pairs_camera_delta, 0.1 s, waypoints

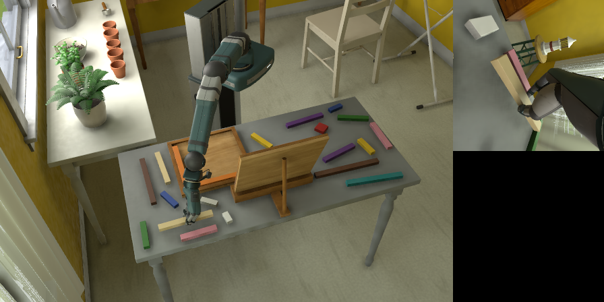R -155 263 1725, -41 69 59, 31 72 -62, 8, tips 15 30 124, 15 64 125, 6 43 68. Base. Camera 2216, -5 -69 -72

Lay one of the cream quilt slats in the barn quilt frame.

position x=+0 y=-95 z=+0 rotation rx=+11.9 ry=-18.2 rz=-5.6 grip=-8 thumb thumb_x=+1 thumb_y=+11 thumb_z=-3 index index_x=+1 index_y=-12 index_z=-3 middle middle_x=+0 middle_y=+0 middle_z=-4 | base forward=+1 left=+0 turn_left=+0.0
